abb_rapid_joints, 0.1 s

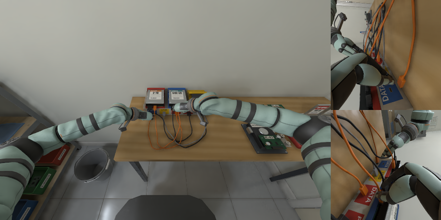R joints 68 55 -66 108 65 -43 -9, 551 -70 909, 60 0 -80, 6 100 4, 4, tips 13 27 105, 13 51 105, 6 37 62. L joints 54 52 -57 102 77 -34 -48, 549 83 857, 66 -14 -74, 14 99 -6, 0, tips 14 -35 106, 14 -43 105, 5 -38 53. Torso joints 227. Base. Head 0 40. Camera 154 0 1349, 67 0 -74, 0 -100 0
T_ROB_R: MoveAbsJ [68.3,54.7,-66.0,108.0,65.0,-43.1,-9.5], vmax, fine, tool0;
T_ROB_R: g_MoveTo 4.3;
T_ROB_R: Set_thumb [12.8,27.0,104.6];
T_ROB_R: Set_index [13.3,51.2,105.4];
T_ROB_R: Set_middle [5.7,36.6,62.2];
T_ROB_L: MoveAbsJ [53.7,51.9,-57.0,101.8,77.2,-34.1,-48.2], vmax, fine, tool0;
T_ROB_L: g_MoveTo 0.0;
T_ROB_L: Set_thumb [14.0,-35.5,105.7];
T_ROB_L: Set_index [14.1,-42.8,105.4];
T_ROB_L: Set_middle [5.1,-37.7,52.8];
Set_torso [226.9];
Set_base [0.0,0.0,0.0];
Set_head [0.0,39.6];

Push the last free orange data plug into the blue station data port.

T_ROB_R: MoveAbsJ [68.3,54.8,-66.0,108.1,65.0,-43.1,-9.4], vmax, fine, tool0;
T_ROB_R: g_MoveTo 5.4;
T_ROB_R: Set_thumb [13.0,26.2,104.6];
T_ROB_R: Set_index [13.2,52.5,105.6];
T_ROB_R: Set_middle [5.7,36.9,61.9];
T_ROB_L: MoveAbsJ [53.8,51.9,-57.0,101.8,77.3,-34.1,-48.3], vmax, fine, tool0;
T_ROB_L: g_MoveTo 0.3;
T_ROB_L: Set_thumb [14.0,-48.0,101.5];
T_ROB_L: Set_index [15.9,-31.8,101.4];
T_ROB_L: Set_middle [6.0,-37.5,53.0];
